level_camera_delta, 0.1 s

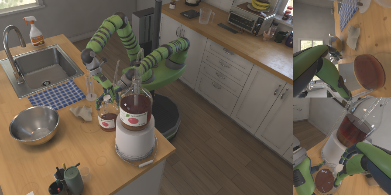R -181 884 918, -1 100 0, 72 1 -69, 51, tips 15 8 146, 23 74 144, 6 74 144. L -174 1004 930, -9 64 -76, 99 -1 -13, 118, tips 16 31 138, 23 -112 144, 6 -113 143. Camera 1125, 3 69 72, 100 -5 0

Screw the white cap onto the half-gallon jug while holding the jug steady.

R500499498500440499501t500499500i500500500m500500500 L499501500500500501496t503487505i499513503m500508500
